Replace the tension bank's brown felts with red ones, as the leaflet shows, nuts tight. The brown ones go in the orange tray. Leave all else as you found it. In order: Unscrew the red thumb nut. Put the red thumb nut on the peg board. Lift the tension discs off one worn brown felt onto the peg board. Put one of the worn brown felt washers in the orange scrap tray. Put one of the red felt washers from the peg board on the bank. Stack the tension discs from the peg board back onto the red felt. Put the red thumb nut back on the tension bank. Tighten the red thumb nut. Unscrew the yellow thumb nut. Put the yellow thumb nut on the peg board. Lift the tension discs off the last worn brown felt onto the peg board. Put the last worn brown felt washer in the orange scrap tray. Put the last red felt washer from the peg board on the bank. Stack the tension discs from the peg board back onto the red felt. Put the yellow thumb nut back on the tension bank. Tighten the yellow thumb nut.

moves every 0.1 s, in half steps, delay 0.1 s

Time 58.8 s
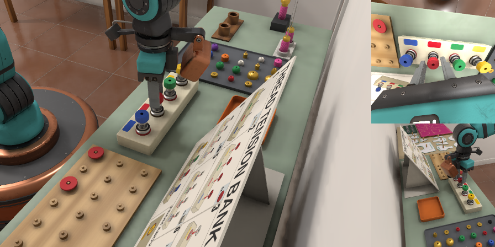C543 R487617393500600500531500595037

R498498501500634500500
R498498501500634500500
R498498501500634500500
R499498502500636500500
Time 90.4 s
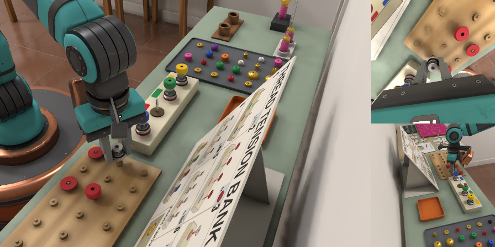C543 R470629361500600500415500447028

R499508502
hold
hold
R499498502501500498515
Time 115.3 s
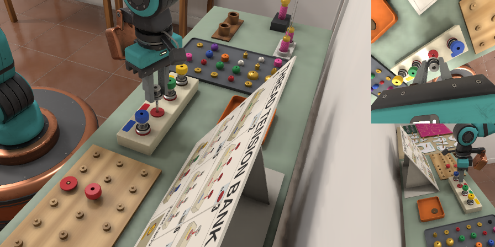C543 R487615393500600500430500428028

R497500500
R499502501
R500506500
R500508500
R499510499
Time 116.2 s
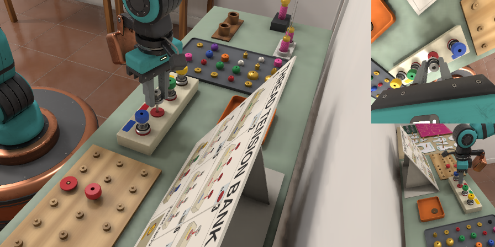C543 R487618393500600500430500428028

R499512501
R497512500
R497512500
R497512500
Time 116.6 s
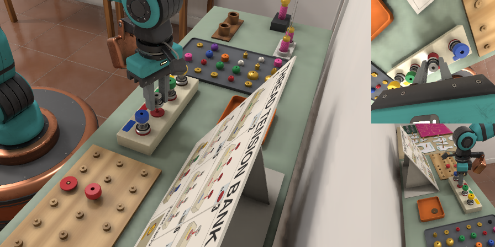C543 R487621393500600500430500428028

R499512501
R499512501
R499512501
R497512500
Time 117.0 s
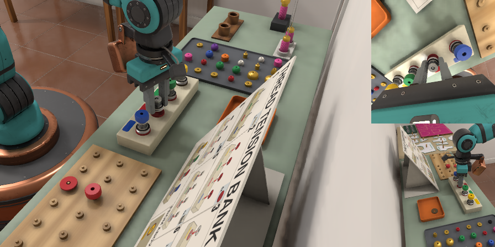C543 R487624393500600500430500428028

R497512500
R497508500
R499504501
hold
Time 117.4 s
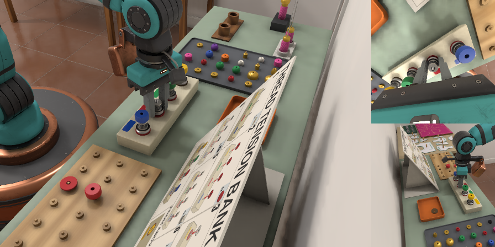C543 R487626393500600500430500428028

hold
R499500501500500500514
R499500501500500500511
hold
hold
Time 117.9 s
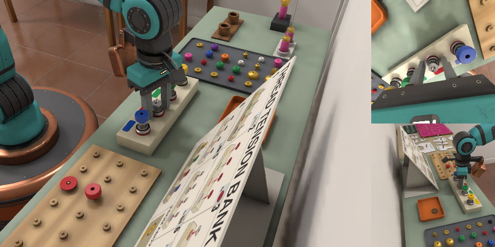C543 R487626393500600500430500428039

R497488500
R497474500
R499448499
R499418499
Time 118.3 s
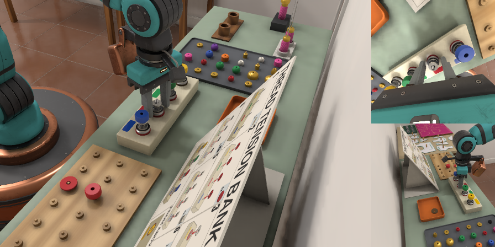C543 R487623393500600500430500428039

R494410491
R486422480500504500500
R474450456500508500500
R461474426500516500500
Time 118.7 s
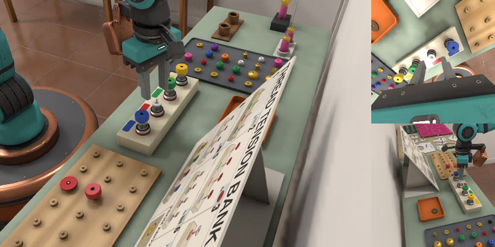C543 R486610390500600500429500430039

R449488401500520500500
R440496386500524500500
R436506379500524500500
R435514378500524500500
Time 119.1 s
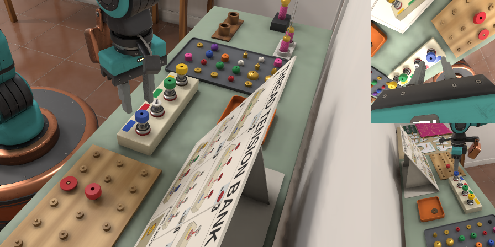C543 R478609375500600500422500438039

R437526378499524502500
R437534381497524500500
R442540389497522501500
R448542402498520499500
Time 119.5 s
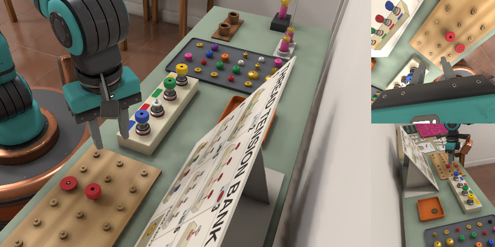C543 R466614352500600500413501451039

R460544424499516502500
R473542452499510502500
R486534475
R493522492498502499500
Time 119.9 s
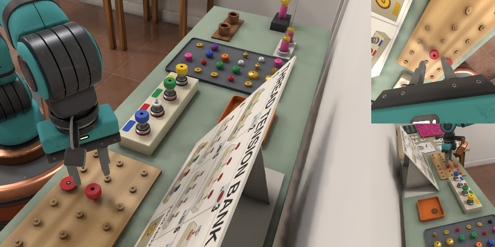C543 R461621342500600501410500457039

R496512498
hold
hold
hold
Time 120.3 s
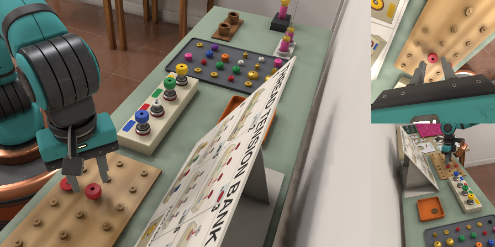C543 R461623341500600500409500458039

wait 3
R501496503
hold
hold
R499510502
R499522502
R499532502
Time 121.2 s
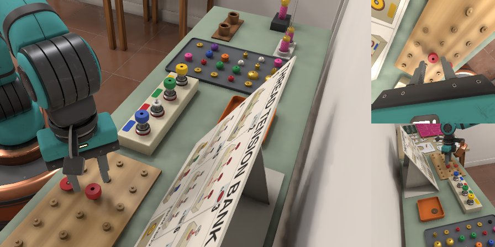C543 R461623341500600500409500458039

R499532502
R499524502
R499514502
R499506502
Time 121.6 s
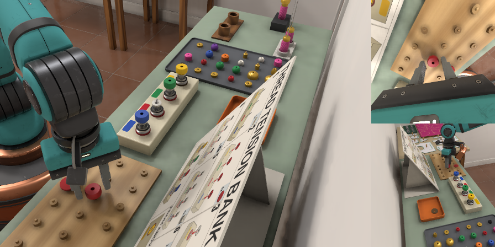C543 R461629341500600500409500458039

hold
hold
R499498502500500500483
hold
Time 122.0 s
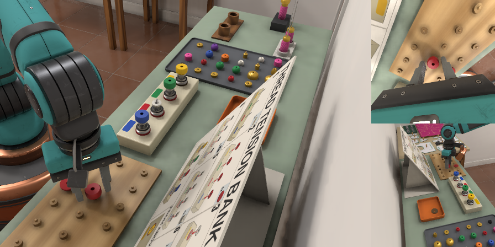C543 R461630341500600500409500458039

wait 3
R500498500500500500493
R500496500500500500504
hold
hold
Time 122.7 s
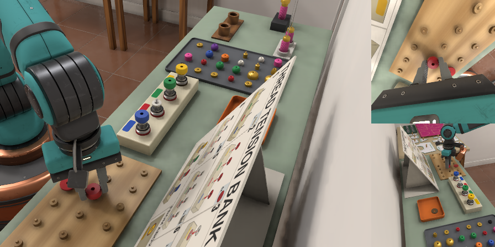C543 R461630341500600500409500458028

R499498502
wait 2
R499486502
R500472504
R504454511500498500500
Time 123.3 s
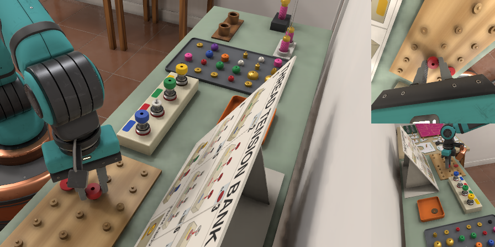C543 R461629341500600500409500458028

R510442525500496500500
R523438549500490500500
R536440577500486500500
R548442600500480500500
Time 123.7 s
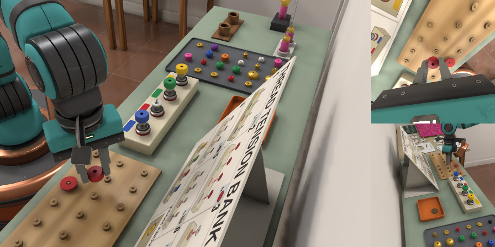C543 R464619348500600500411500453028

R556444613500478500500
R560448618500476500500
R561458624500476500500
R562472627501474498500
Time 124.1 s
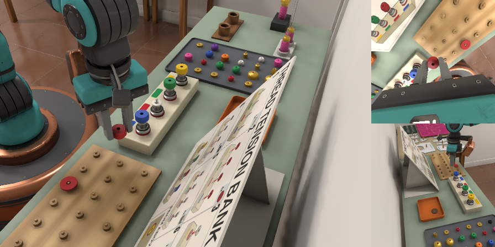C543 R474611367500600499418499442028

R562484627501474498500
R557496617503476500500
R549504603503480500500
R535518574503486500500
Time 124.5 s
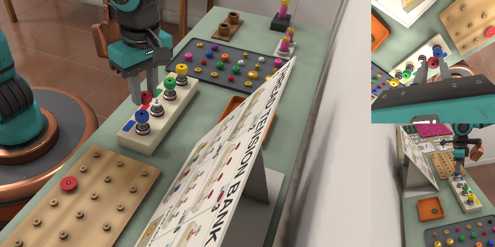C543 R483609385500600499426499432028

R523526549501490499500
R510524524
R504516510
R500508503
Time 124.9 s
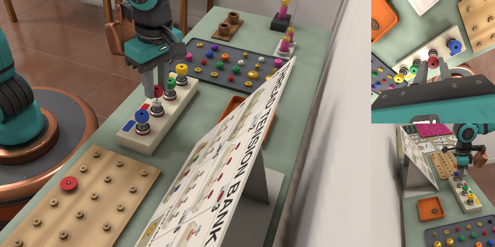C543 R487613393500600500430500428028

hold
hold
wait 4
R496498499
hold
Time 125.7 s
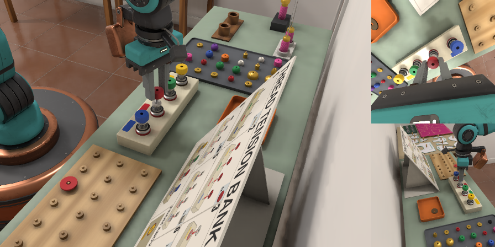C543 R488614393500600500430500428028

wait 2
R499496501
hold
R499498501
R499502501
R499506501
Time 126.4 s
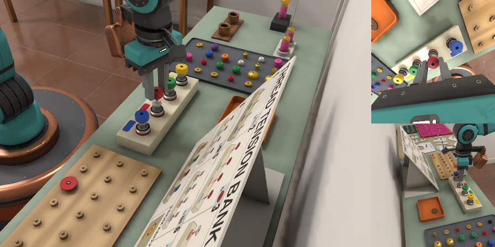C543 R487614393500600500430500428028

R497510500
R497510500
R497512500
R499508501
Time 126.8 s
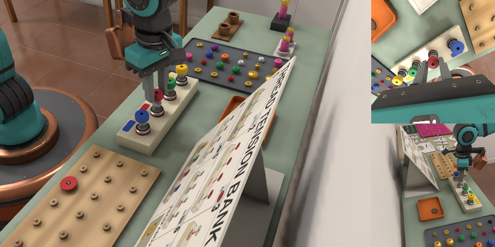C543 R487616393500600500430500428028

hold
hold
hold
R500498500500544500500
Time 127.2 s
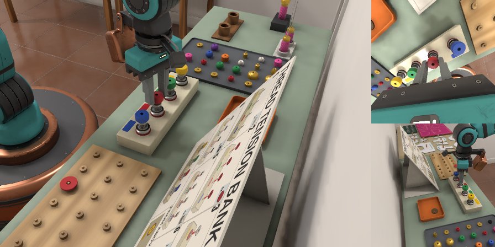C543 R487617393500600500430500428028

R499498499500588500500
R499498499500624500500
R498498499500634500500
R498498499500636500500
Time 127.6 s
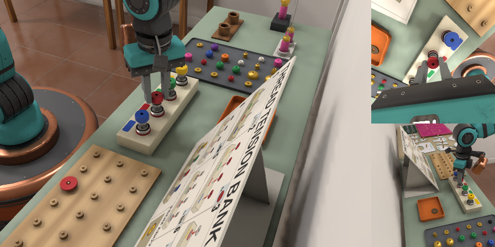C543 R487617393500600500402500479028

R498498500500636500500
R498498500500636500500
R498498498500636500500
R496498500500636500500
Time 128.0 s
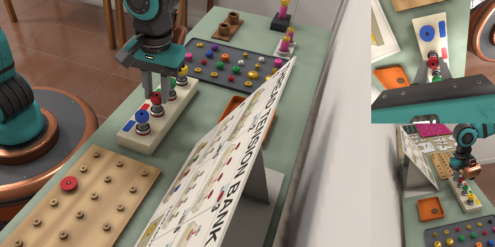C543 R488617393500600500411500546028

R496498501500636500500
R494498500500636500500
R496498499500636500500
R496498500500636500500
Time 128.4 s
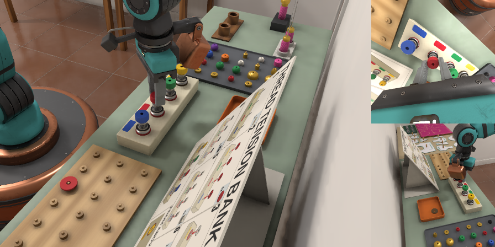C543 R488617393501600500481500598028

R496498501500636502500
R494498502500636502500
R494498501500636500500
R494498502500636500500
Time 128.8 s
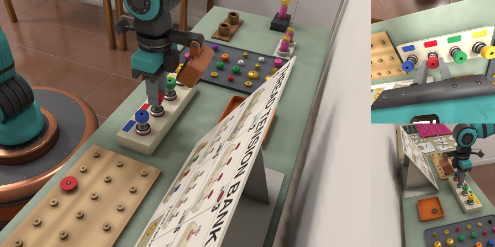C543 R488617393500600500548500588028

R495498503500636500500
R496498501501636501500
R496498502502636501500
R497498503502636501500
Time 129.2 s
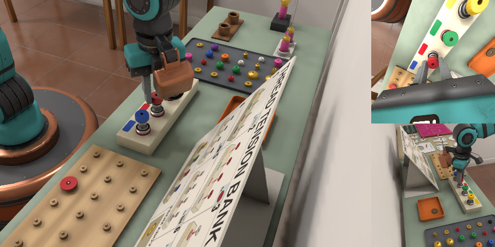C543 R487617393500600500596500527028

R497498504500636500500
R496498504500636500500
R497498503500636500500
R497498503500636500500
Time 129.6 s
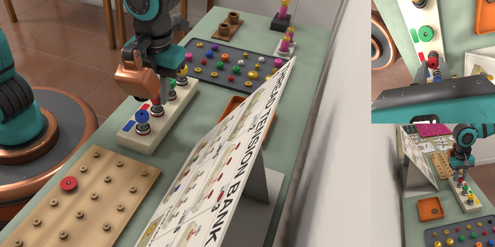C543 R487617393500600500581500442028

R498498504500628500500
R499498501500592500500
R499498502
R499498502500516500500
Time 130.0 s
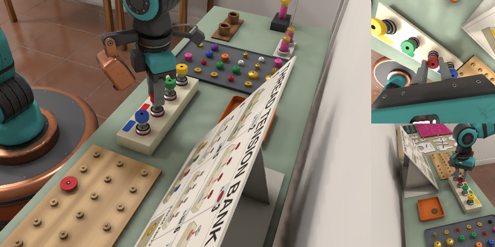C543 R487617393500600500535500406028

hold
hold
R499498502500500500514
R499498502500500500509
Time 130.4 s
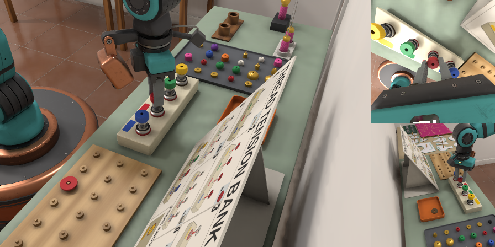C543 R487617393500600500533500406038

hold
hold
R497498501501492498500
R497498501501456498500
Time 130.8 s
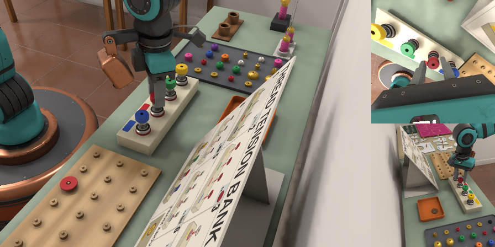C543 R487617393500600500534500406037

R497498501500412500500
R498496499500380500500
R498496499500368500500
R497496500500366500500
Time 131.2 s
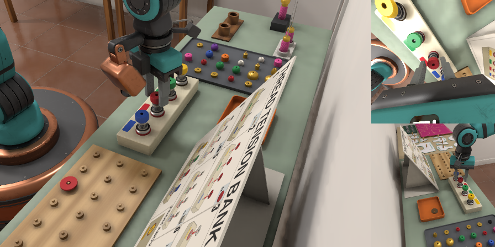C543 R487617393500600500580500440037

R498498501500364500500
R498498501499364498500
R498498500500364498500
R498496500500366498500
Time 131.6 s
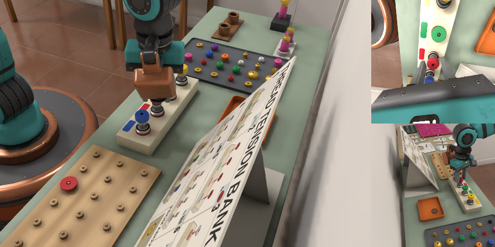C543 R487617393500600500599500516037

R498496502500366500500
R497498501500366500500
R497498501500364500500
R497498500501364499500
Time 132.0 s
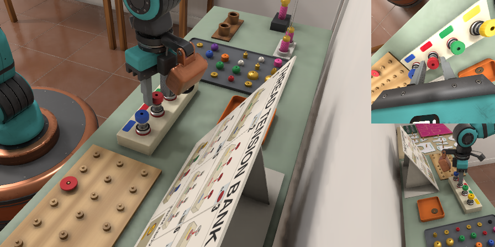C543 R487617393500600500566501575037

R498498501502364499500
R498498501500366500500
R498498500500366500500
R498498500500366500500
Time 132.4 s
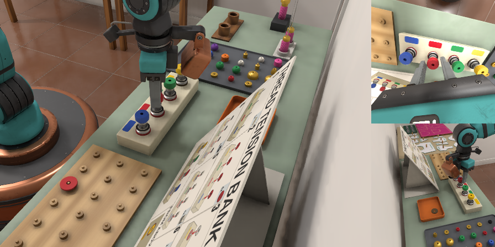C543 R487617393500600500482500598037

R498498500502364500500
R498498499500364500500
R498498499500364500500
R499496501500366500500
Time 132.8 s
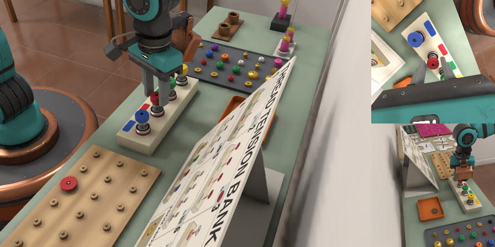C543 R487617393500600500423500564037

R498496501500366500500
R498498501500366500500
R498498500500364500500
R498498500500364500500
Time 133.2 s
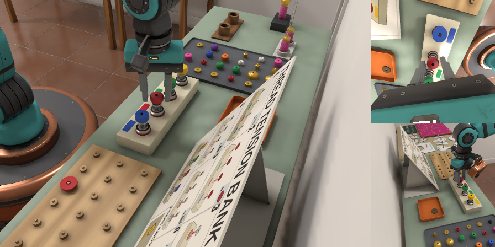C543 R487617393500600500402500480037

R498498502500372500500
R497498501500410500500
hold
R499498501499486501500
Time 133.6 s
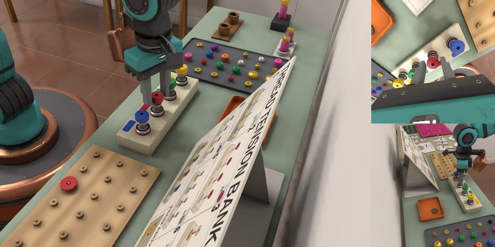C543 R487617393500600500430500429037

R500498500500498500485
hold
R497496500500500500500
hold
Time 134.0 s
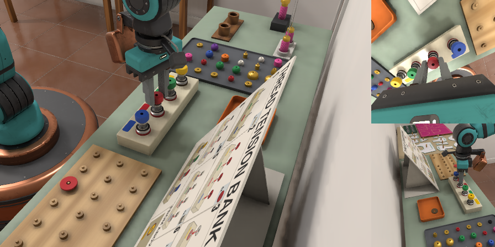C543 R487617393500600500431500428028

R497496500500508500500
R497496500500544500493
R497496500500588500504
R497496500500620500500
R497496501500632500500
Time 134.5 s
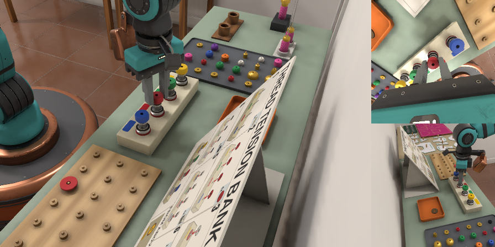C543 R487617393500600500417500444028

R498496499500634500500
R498496500500636500500
R498496500500636500500
R498496500500636500500
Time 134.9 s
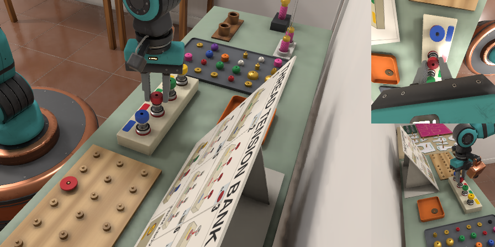C543 R487617393500600500402500518028

R497496499500634500500
R497496499500634500500
R497496500500634500500
R497496501500636500500
